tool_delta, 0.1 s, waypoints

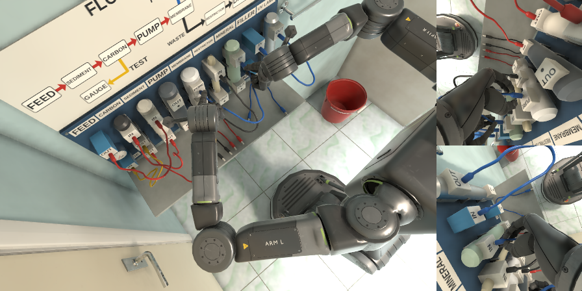R 29 669 543, -71 43 55, 54 84 4, 1, tips 15 40 122, 23 56 124, 6 57 123, -10 40 63, -21 39 57. L -117 669 439, -7 25 96, -7 -97 25, 23, tips 15 -28 124, 23 -66 126, 6 -66 125, -10 -41 63, -22 -40 57. Base. Camera 972, -10 92 37, 99 11 0

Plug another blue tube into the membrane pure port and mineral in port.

R497502498501516505499t506536479i496479491m499483491r500500497l501502499 L494499497503534487488t500494500i500506500m500505500r500501503l501501502 B500500500
